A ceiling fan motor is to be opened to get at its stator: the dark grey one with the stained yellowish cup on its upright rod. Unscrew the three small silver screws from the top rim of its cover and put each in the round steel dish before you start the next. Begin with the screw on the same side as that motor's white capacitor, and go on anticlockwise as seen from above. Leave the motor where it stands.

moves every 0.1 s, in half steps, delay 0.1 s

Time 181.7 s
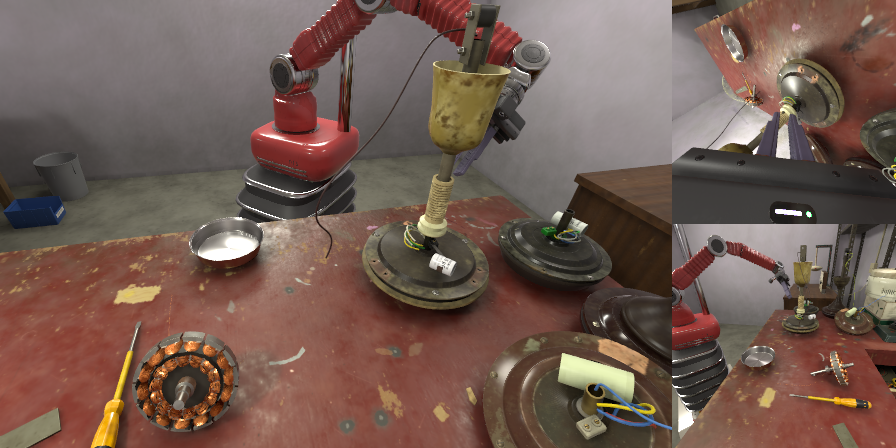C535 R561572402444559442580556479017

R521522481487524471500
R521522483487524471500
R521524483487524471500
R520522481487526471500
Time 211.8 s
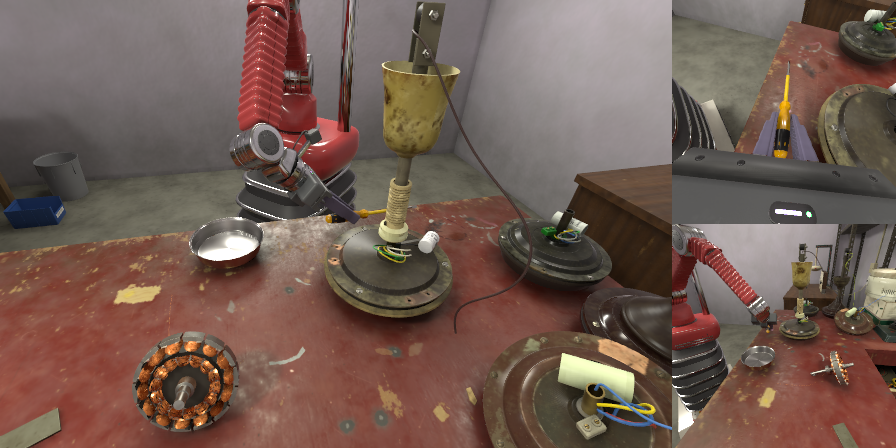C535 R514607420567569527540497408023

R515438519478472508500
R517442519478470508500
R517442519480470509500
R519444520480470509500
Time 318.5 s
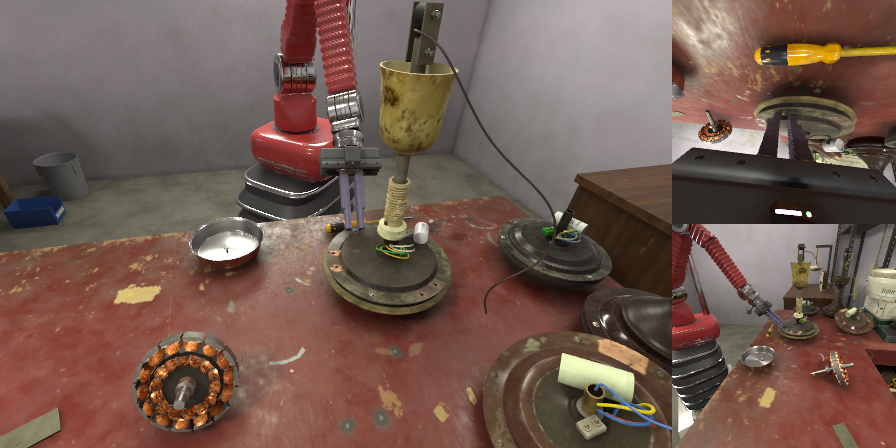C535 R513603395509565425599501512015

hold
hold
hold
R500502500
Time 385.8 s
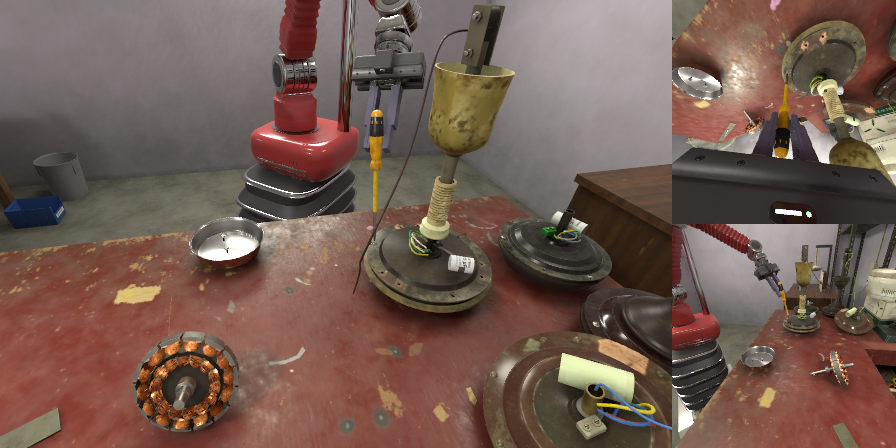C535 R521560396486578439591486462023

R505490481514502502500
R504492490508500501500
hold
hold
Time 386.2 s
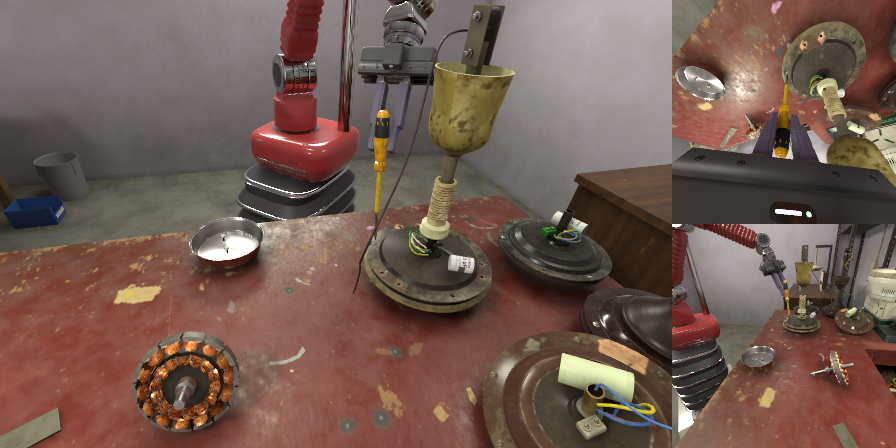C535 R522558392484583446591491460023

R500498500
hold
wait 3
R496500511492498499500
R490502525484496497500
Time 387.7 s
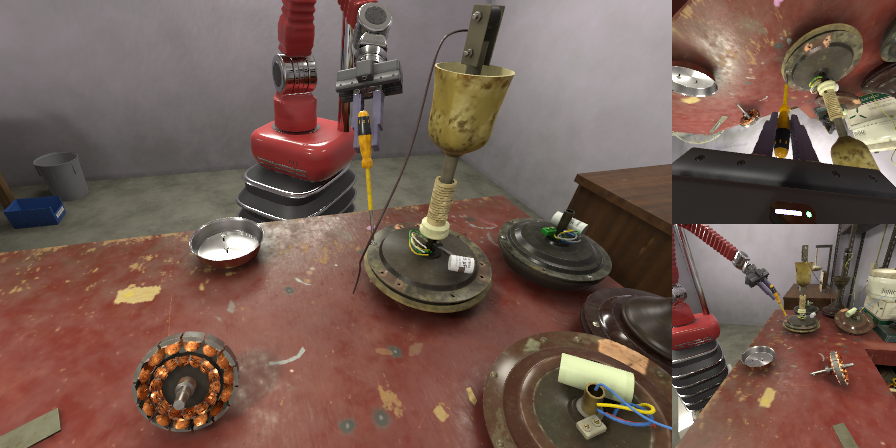C535 R516563405498561421593472476023

hold
R500498500498500500500
hold
R500498500
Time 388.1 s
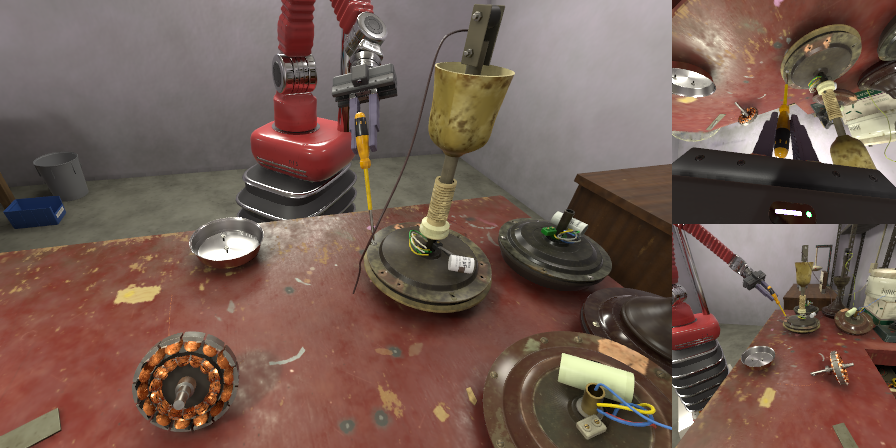C535 R516564406499559419593471478023

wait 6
R502498502
R502500502
R502502502
R502502500500502500500
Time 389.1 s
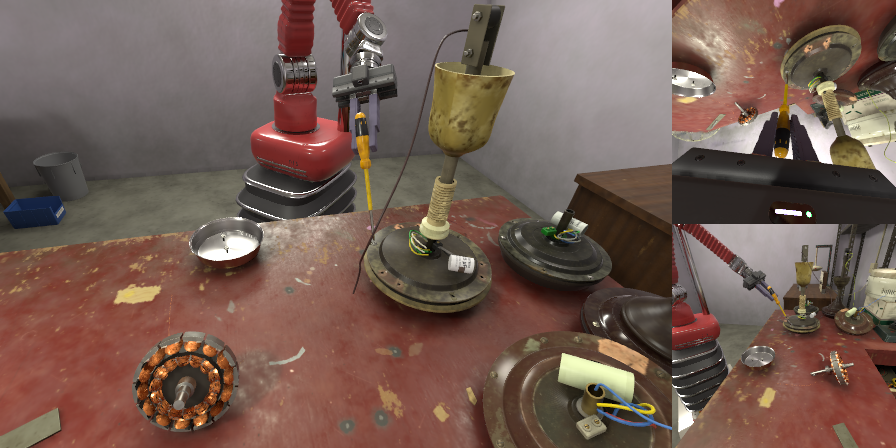C535 R516564407499559419593471478023

R502502500
R502500500
R502500502
hold
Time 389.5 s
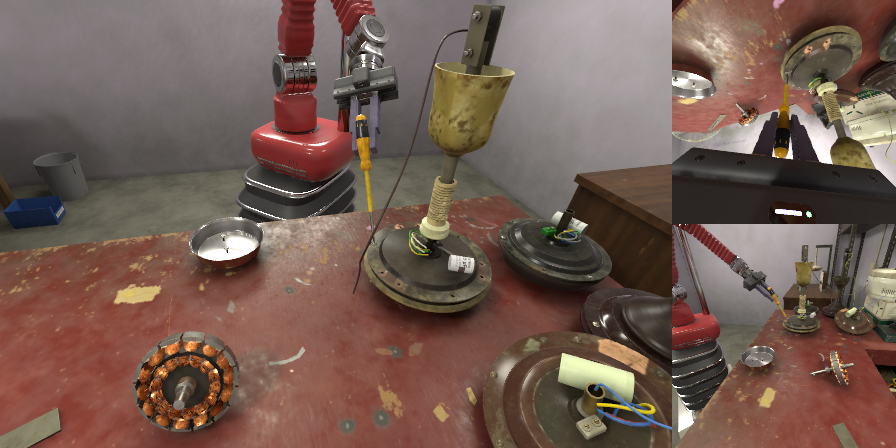C535 R516565407498559419593471477023

R502500500
hold
R500498500
R500498500500498498500
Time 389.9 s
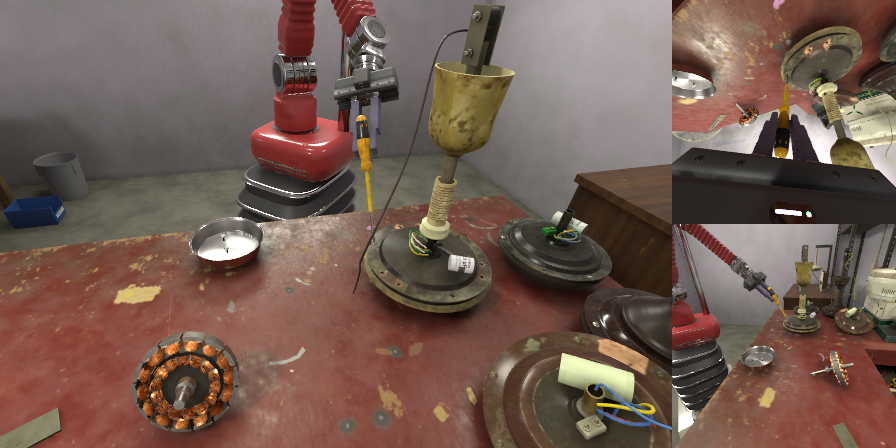C535 R516565407498559419593471477023

hold
hold
hold
hold
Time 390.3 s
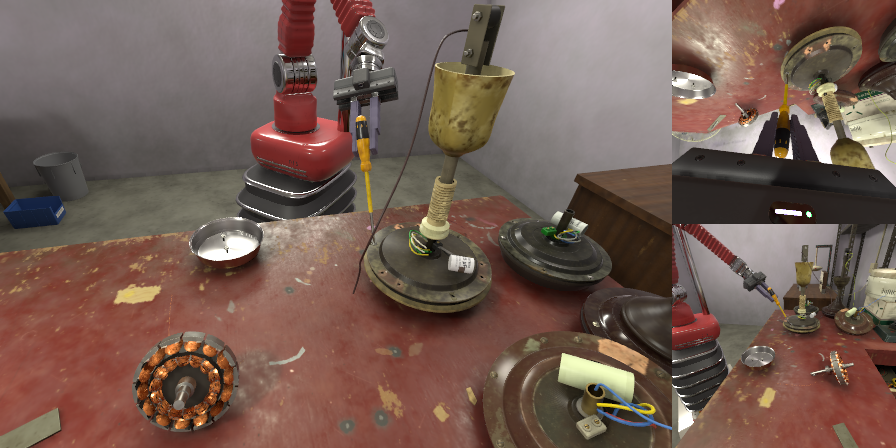C535 R516565407498559419593471477023

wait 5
R502496502500500498508
hold
R500496500501504496500
R500498500501510492500
R500498500504516490500
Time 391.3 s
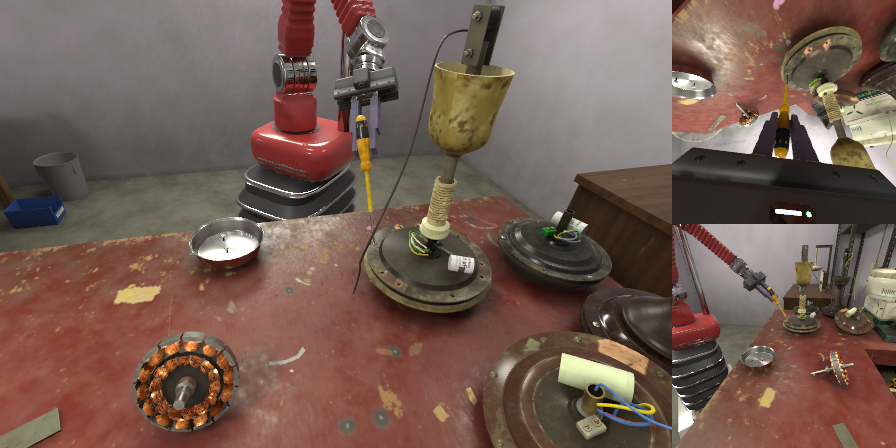C535 R516565407497559419592469475024

R500498500504522489500
R500498500504526487500
R500498502505530485500
R502498500507530483508
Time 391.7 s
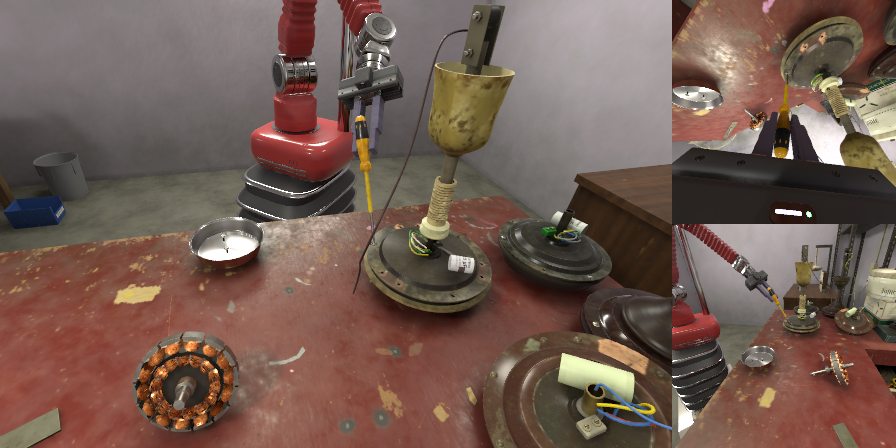C535 R516565407490562422584463460024

R500498500507530485500
R502500502504528487500
R502500502504524489500
R500500500503516492500
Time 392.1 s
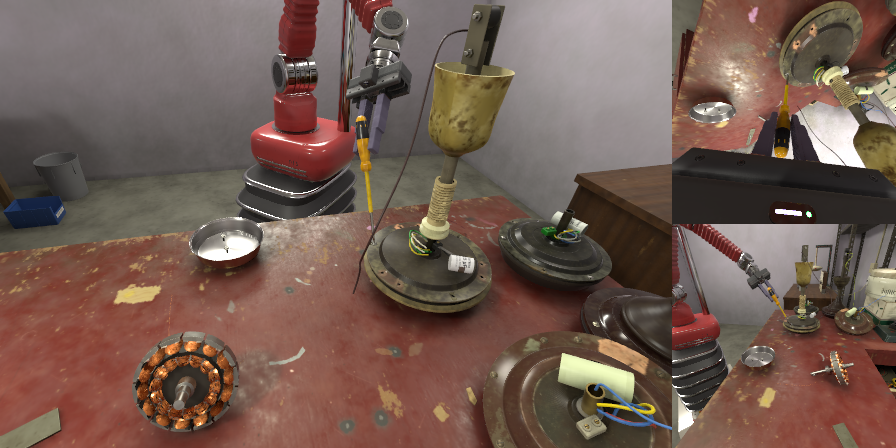C535 R517565407482566427570457443025

R498498500503508496508
hold
hold
hold
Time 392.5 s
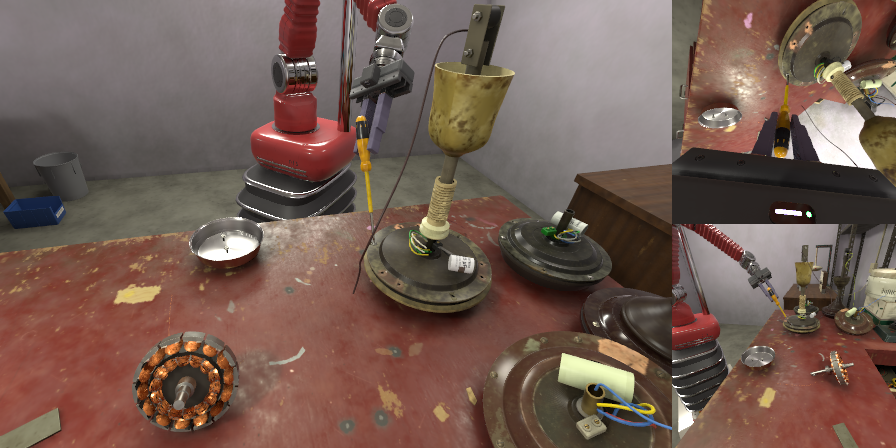C535 R516565407480567429566456439025

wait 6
R500498500503510496500
R500498500504522490500
R500500500506528487500
R500500500507530485500
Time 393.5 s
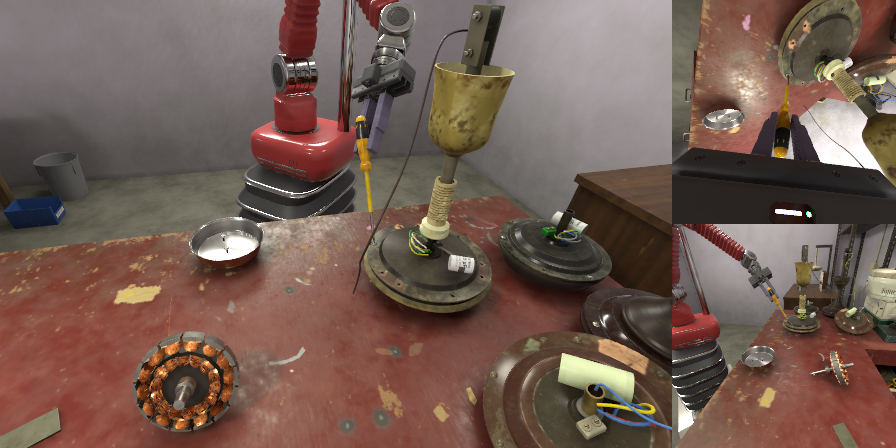C535 R516565407476569432558454433025

R500500500507530485508
R502500500504528487500
R502500500504526487500
R500500500504522489500
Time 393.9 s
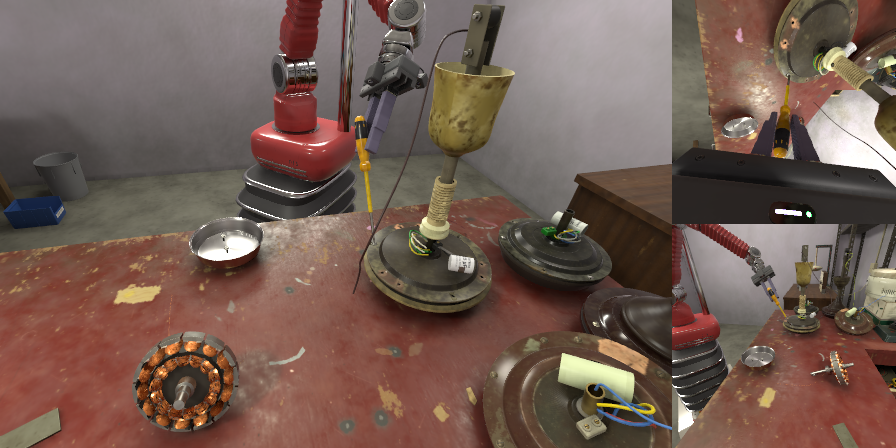C535 R516565407471574440539452422025

R500500500503514492500
hold
hold
hold
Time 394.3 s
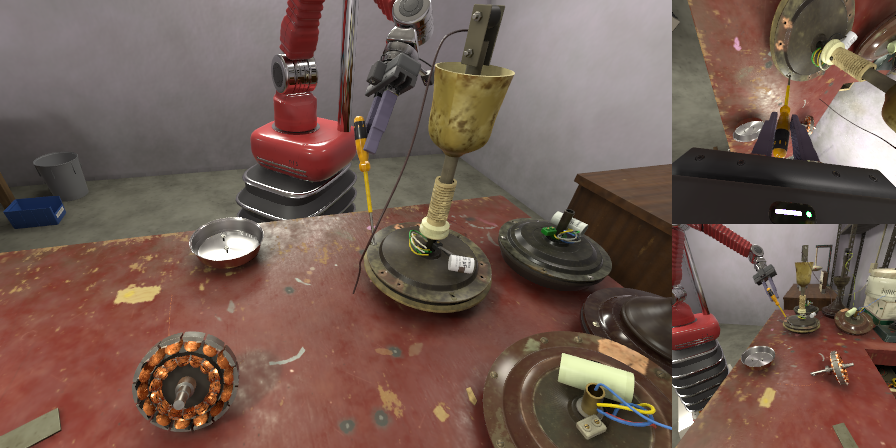C535 R516565407469577444530452418025

hold
hold
R500500498500500500490
hold
hold
R500500500
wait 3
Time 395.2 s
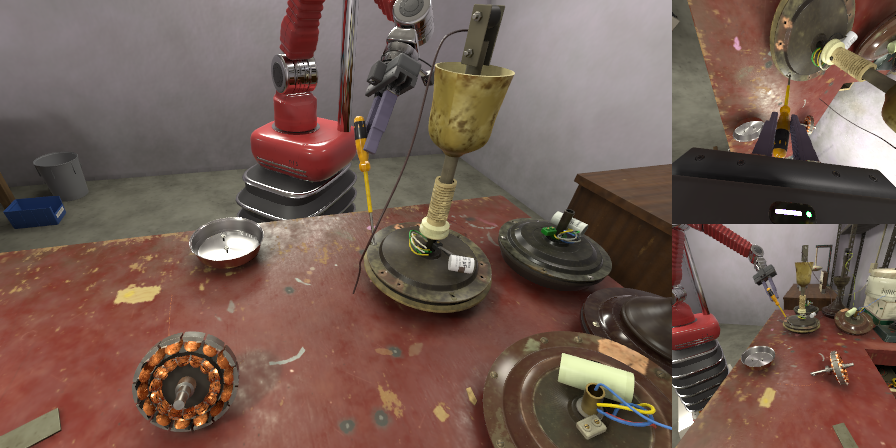C535 R516566407469576444530452418024

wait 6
R500500500499488504500
R500500500496478510500
R500500502495472515500
R499500504495474515500
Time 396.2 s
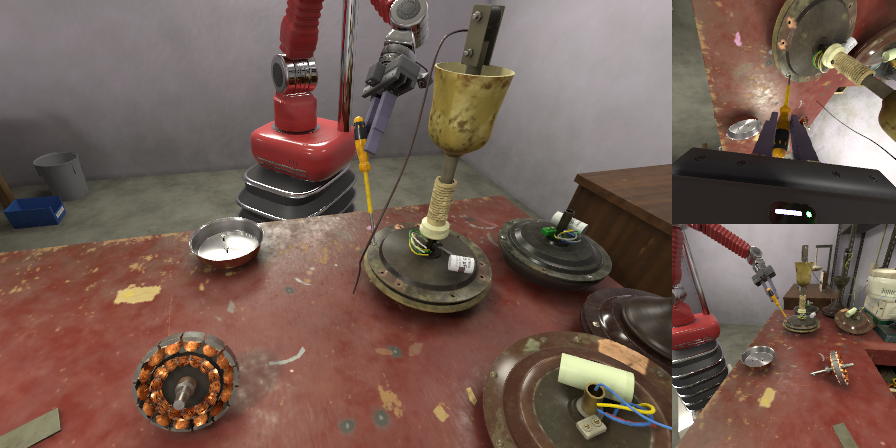C535 R516566407471574439540452422024

R499500504496480511500
R500500502499490506500
hold
hold
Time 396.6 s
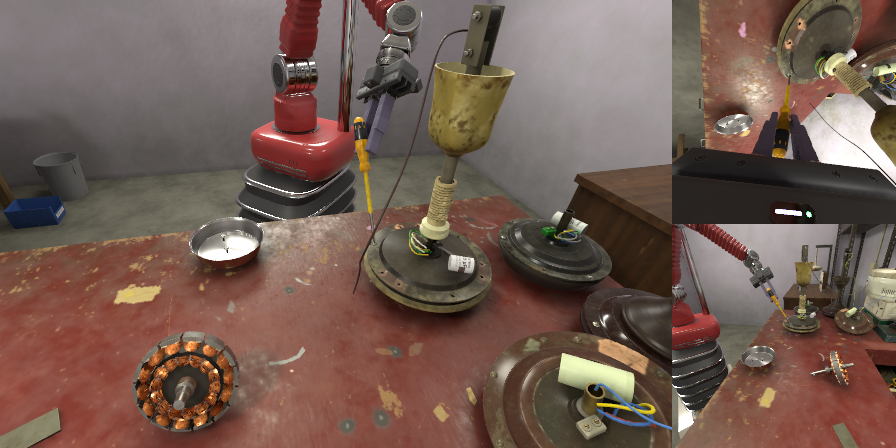C535 R516566407473571434552453429024

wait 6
R500500502502500500509
hold
R500500500502504498500
R500500500505510495500
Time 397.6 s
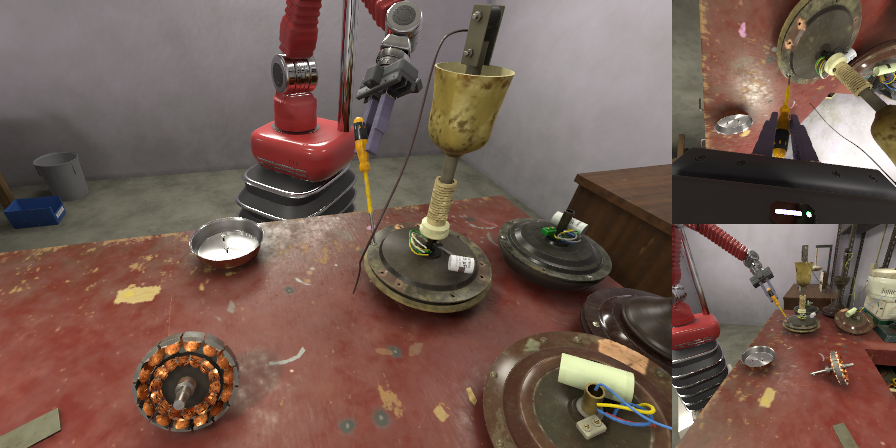C535 R516566407474570434552453429024

R500500500506520489500
R498500502507526485509
R500500500507528485500
R500500500505530485500
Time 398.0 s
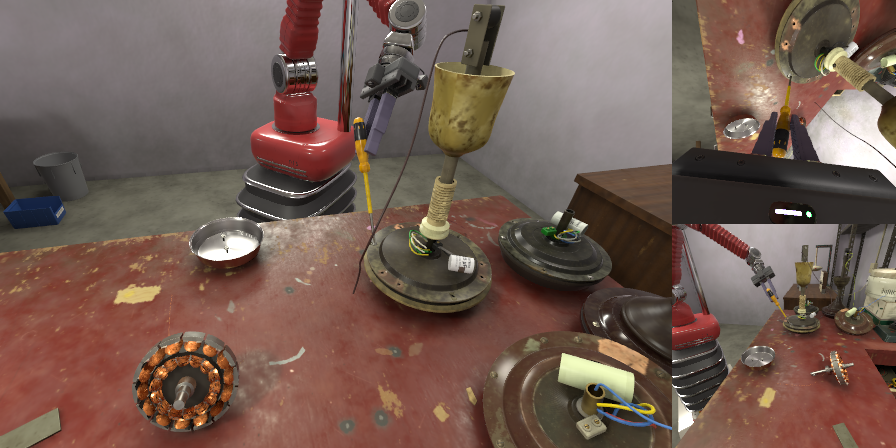C535 R516566408471575441537452420024

R500500500505528485500
R498502500505526485500
R500500500504520489500
R500500500504516490500
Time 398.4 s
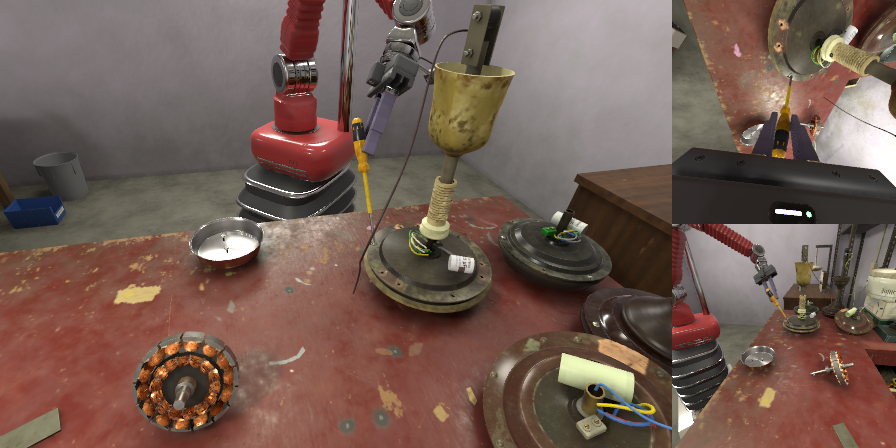C535 R516567408468580448519452414025

R500500500
R500500500500504498509
R502500500500500500500
hold
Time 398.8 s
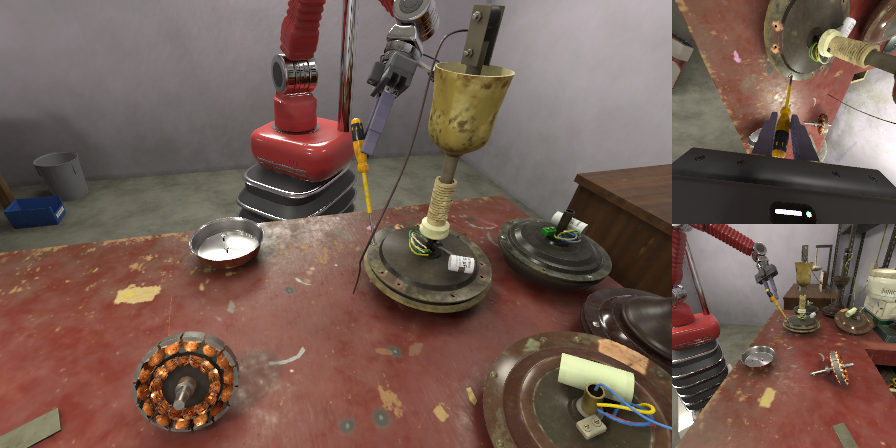C535 R516567408468581451510452413024

hold
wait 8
R501498496499494504490
R501496494499486508500
R501496494496480510500
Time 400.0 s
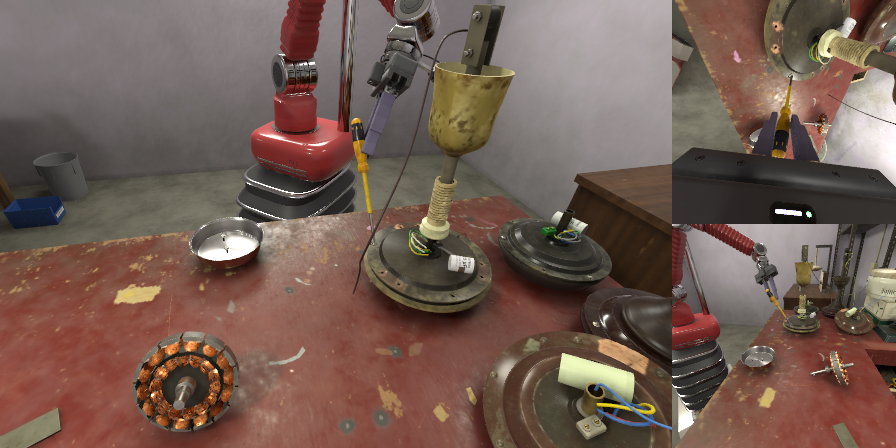C535 R516567407468581451512452413025

R501494496496480510500
R500496500496484510500
R500498500499488508500
hold
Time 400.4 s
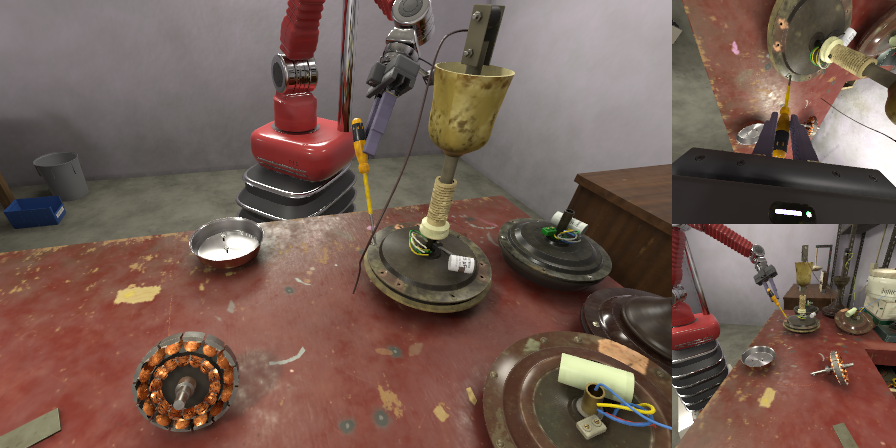C535 R516566407469577444527451417023

R500498500
hold
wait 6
R501498504502504500500
R501498506502506500500
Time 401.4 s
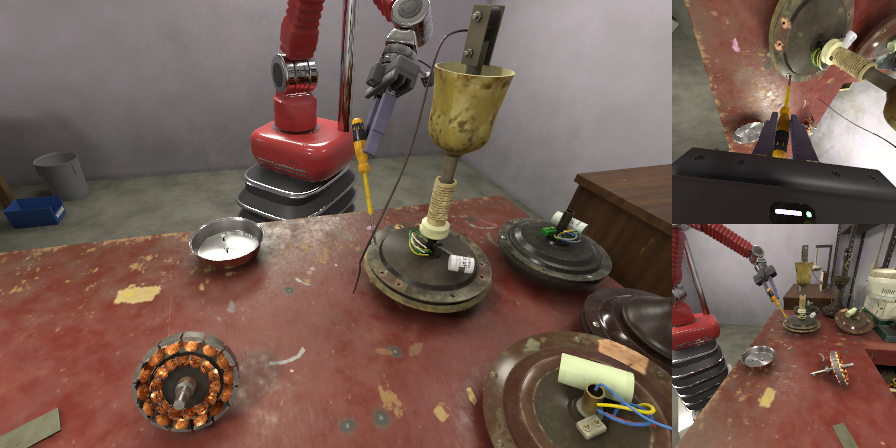C535 R516566406470577444529451418023

R501498508
R499498508
hold
R499500504
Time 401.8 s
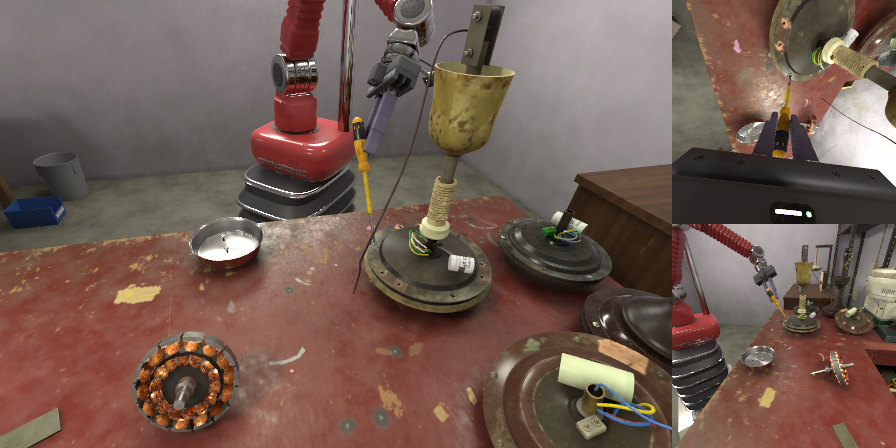C535 R516566408468577445527451417023

hold
hold
hold
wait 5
R498502500504496501500
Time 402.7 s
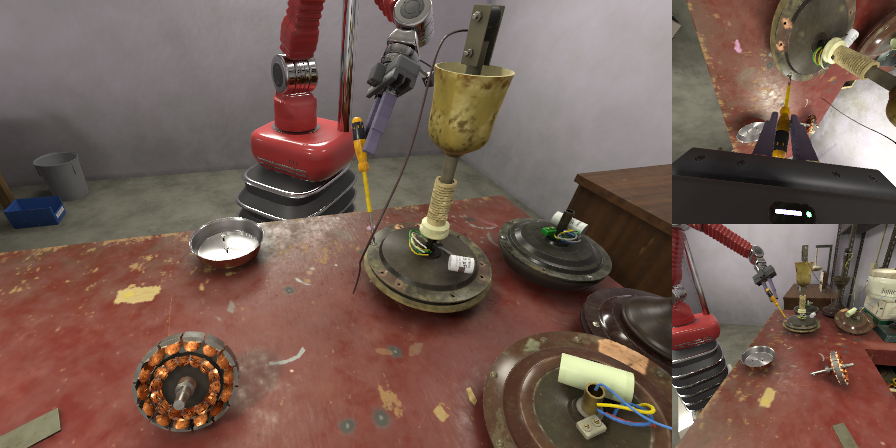C535 R516566408468577444527451417023

R494504499504492501500
R490506496506486501500
R489506496508482501500
R485506493510476502500
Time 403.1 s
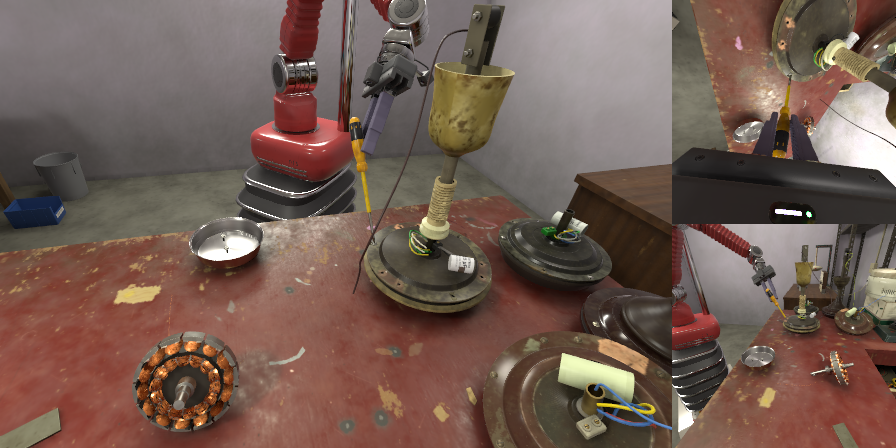C535 R515566407471577443532452418023

R483506491510470504500
R480506488508464503500
R478506486506462503500
R479506482506462503500
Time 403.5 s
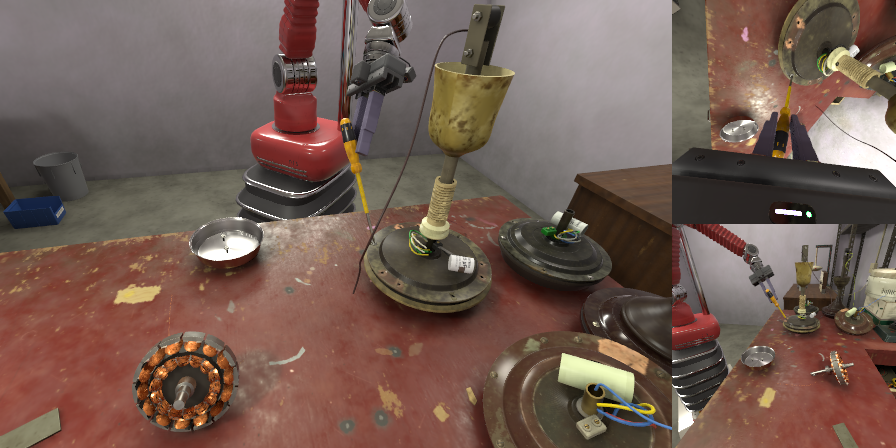C535 R511566405483579441550455426023

R483504481506464503500
R491504484504474503500
hold
hold
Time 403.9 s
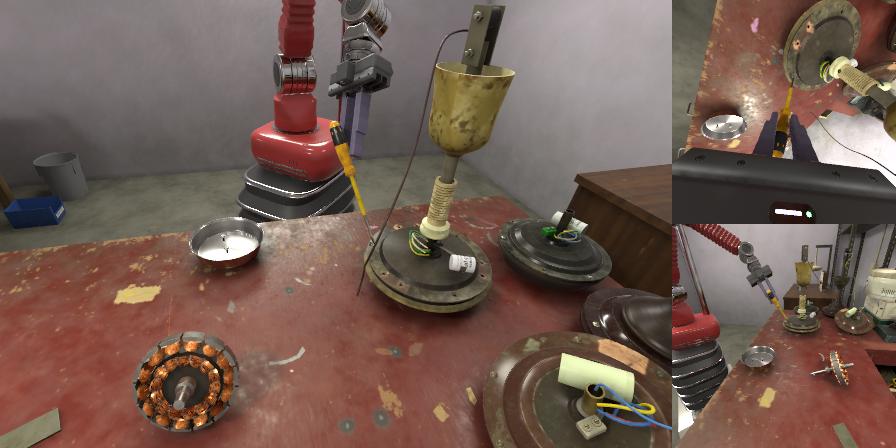C535 R508566403491580440562457434023

R500504498
hold
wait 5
R506504503500506500500
R509502506500514500500
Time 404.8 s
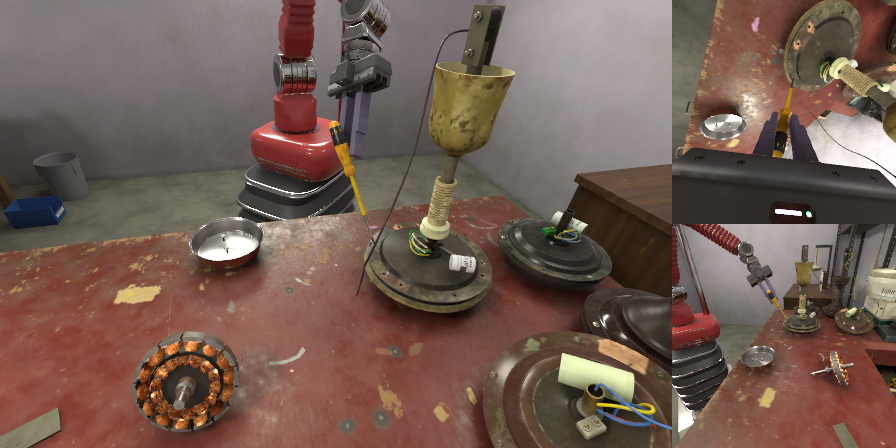C535 R508566403491580440561457433023

R511498508500516500500
R509494508502514500500
R505486507
R499474506
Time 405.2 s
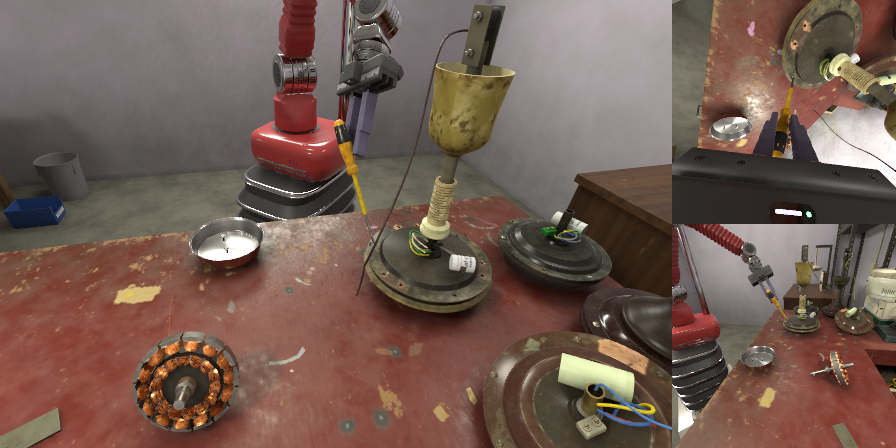C535 R510566404485580442555458428023

R492456511500500498500
R489446514503502496500
R492454523512502492500
R497474530523502486500
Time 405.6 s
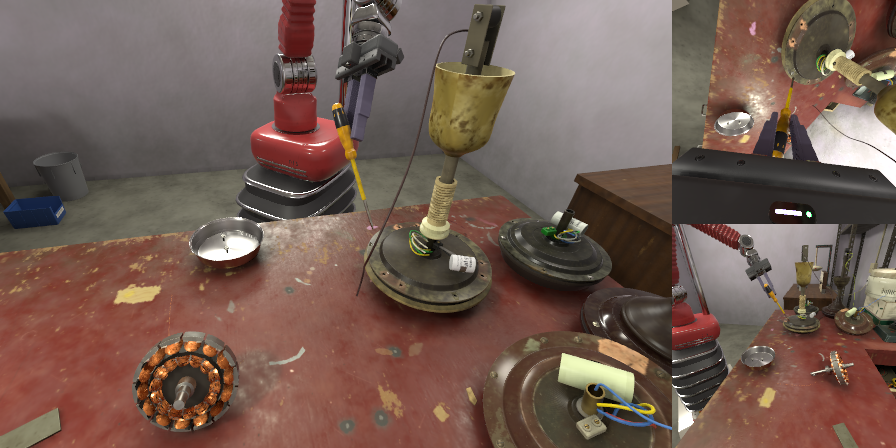C535 R508557407486582445553459426023

R503490531528500480500
R511496530526498476500
R513500529525498474500
R514498527525498472500
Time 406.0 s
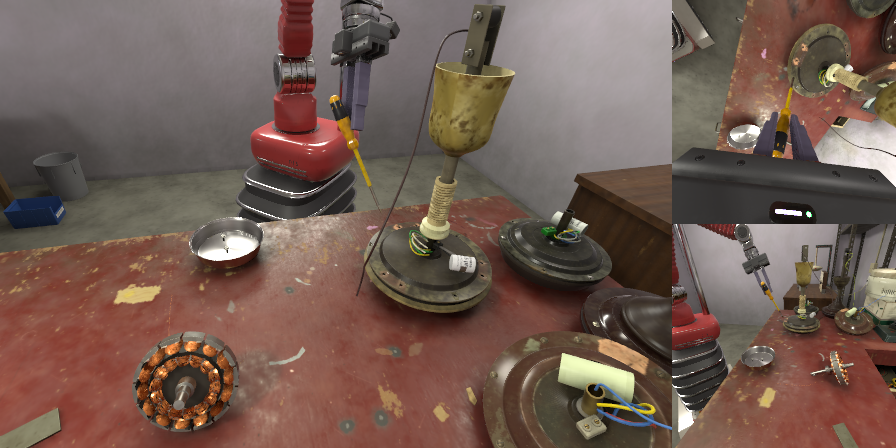C535 R510556414500592461547465419023

R510500522525498472500
R507502517523498472500
R504510515523500472500
R500518510523500472500
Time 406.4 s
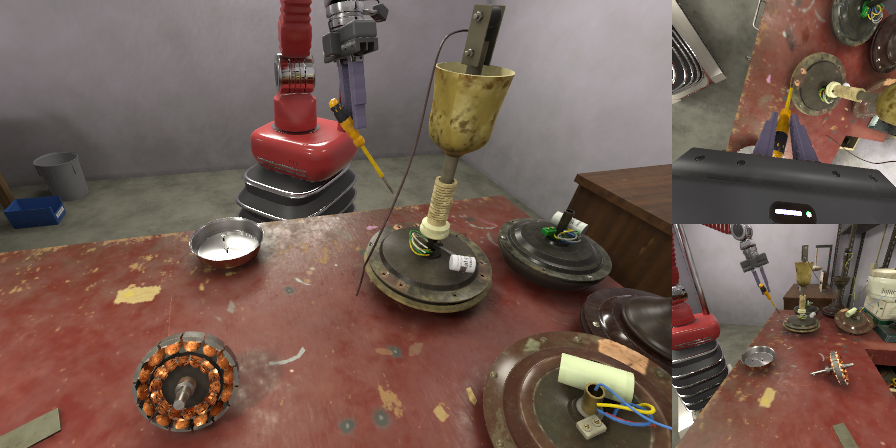C535 R511558418519595477541471414023

R499530508525498472500
R497538506525496474500
R497548504525496474500
R500554502523494473500
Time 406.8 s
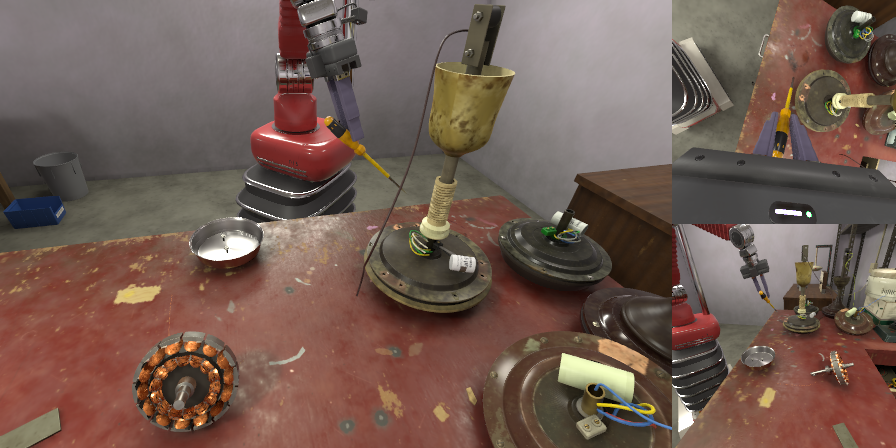C535 R511566419538592494538479410023

R502562502523492472500
R502566500521492471500
R504572501521492471500
R506572501519492471500
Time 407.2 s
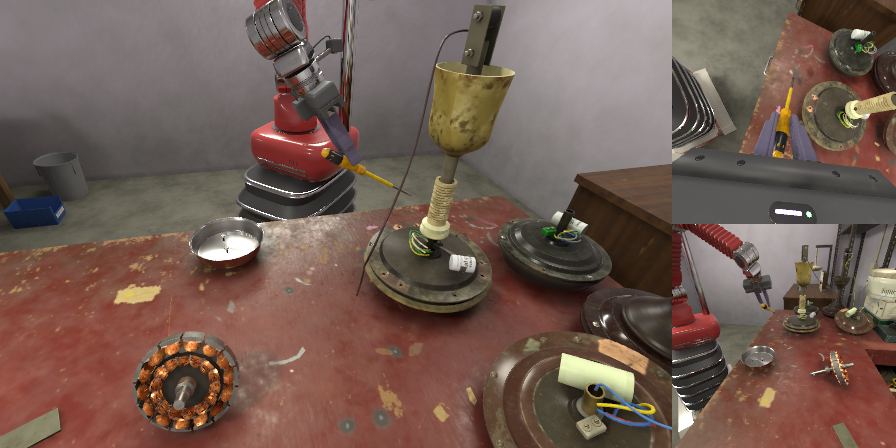C535 R511578419553584509539484409023

R508572501517492471500
R508572501514492468500
R508574501512492466500
R506574501512494468500
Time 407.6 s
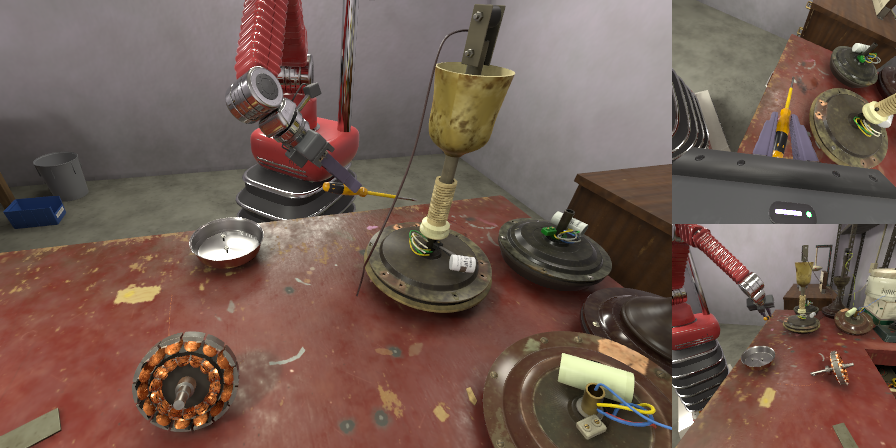C535 R513595420571567523542486410023

R506572501509498473500
R504570503506498479500
R502562502502500486500
R500552500
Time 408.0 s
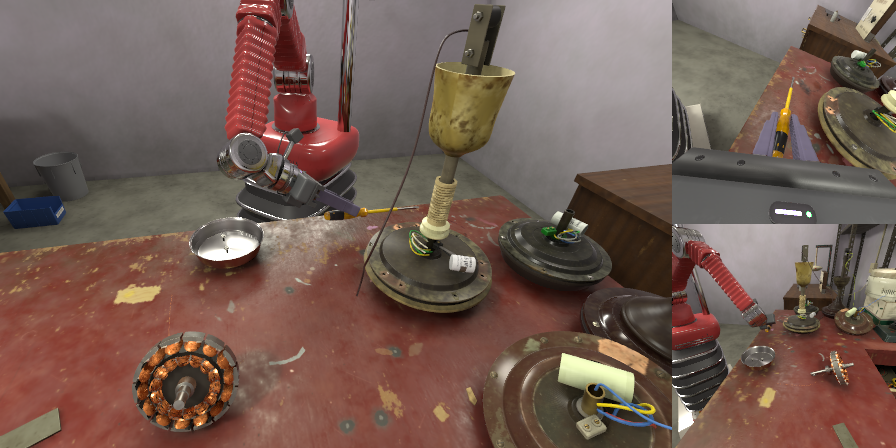C535 R513610420580553528541484410023

R500532500
R500518500
R500506500
hold
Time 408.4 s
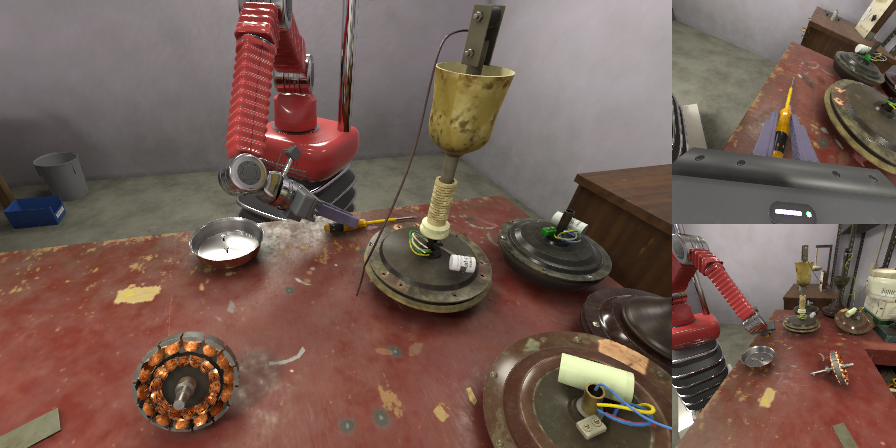C535 R513615420581553527541483410023

R500502502
hold
hold
R500502502500500500513
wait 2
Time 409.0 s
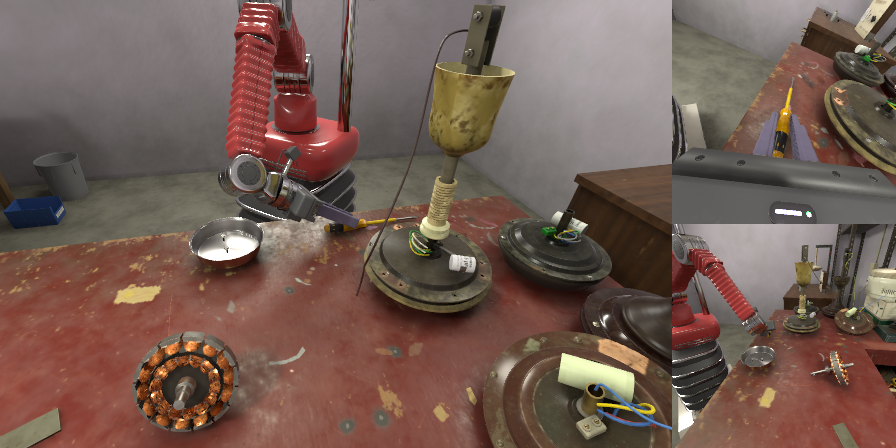C535 R513615420581552527541483410023

R500502500502500502500
hold
hold
hold
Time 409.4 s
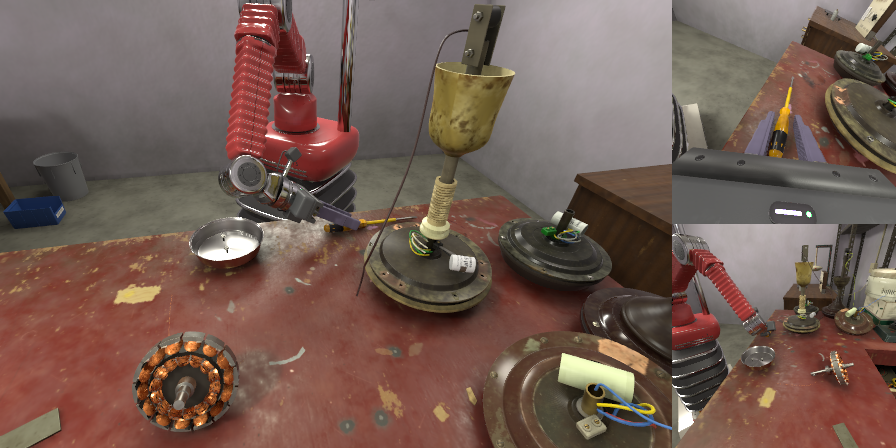C535 R513616420580553527541484410036

hold
R498472502
R496448499500500500482
R498430489499506504500
R501434480503514507500
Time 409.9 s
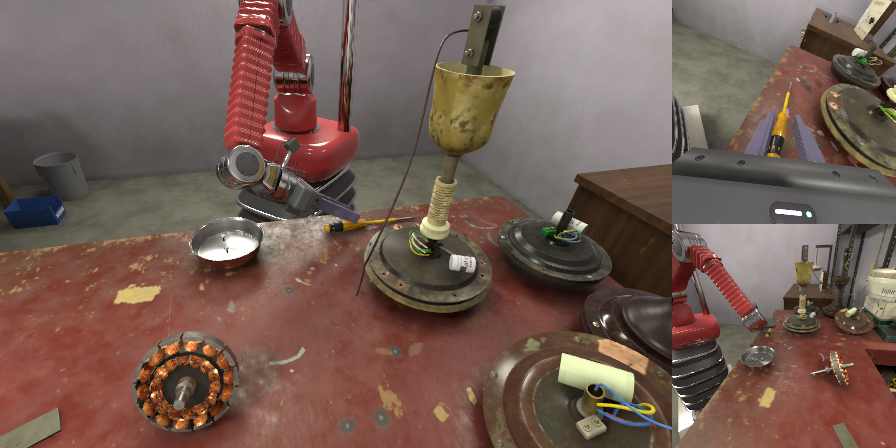C535 R513608419580554526540484410036

R507446471505522509500
R510464463506528511500
R513472460506530513500
R513474458506530513500
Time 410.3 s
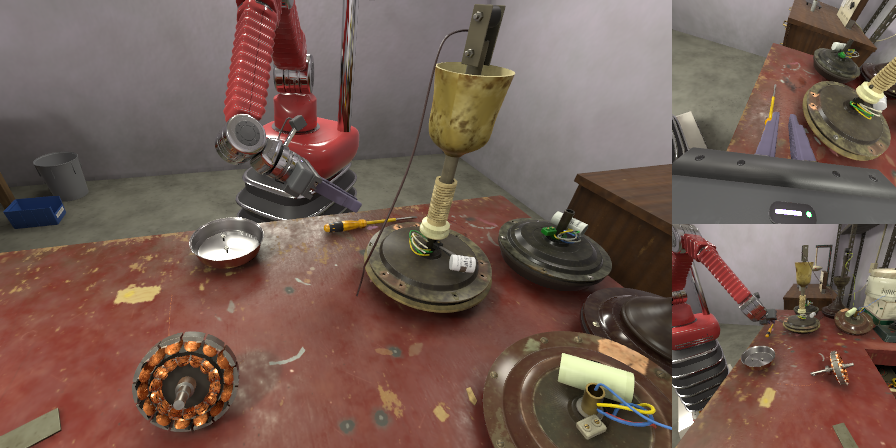C535 R515599412579559514524490403018

R511476459506530513500
R511476459506532515500
R511478457506532515500
R516482456506532513500
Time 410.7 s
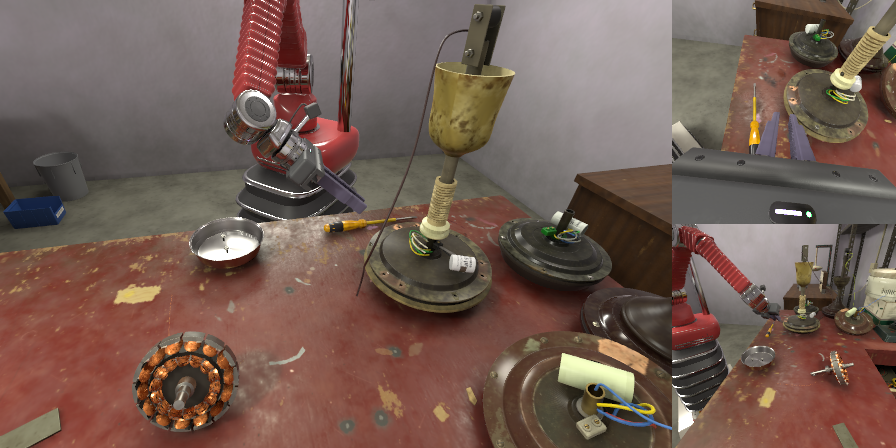C535 R517595403574567500503496400018

R516490454506530513500
R516494454506530515500
R516496454506530515500
R516496456504530513500
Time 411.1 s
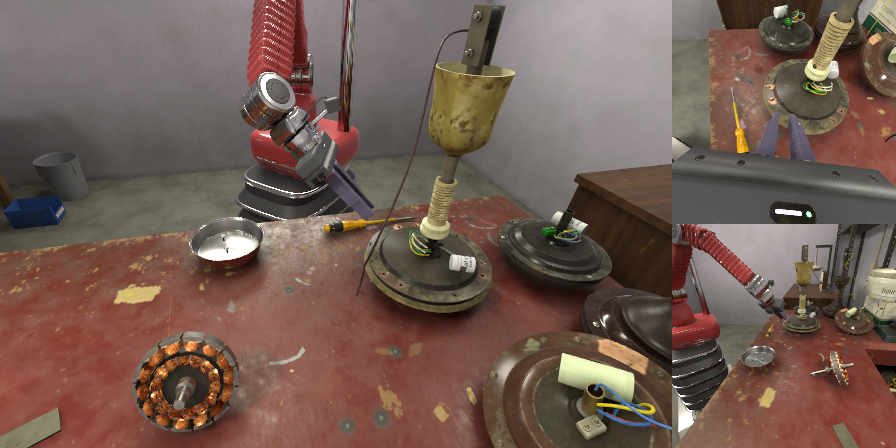C535 R520593394566574488482500402018

R517504460504528513500
R518514467504524511500
R518528477503514507500
R515534486
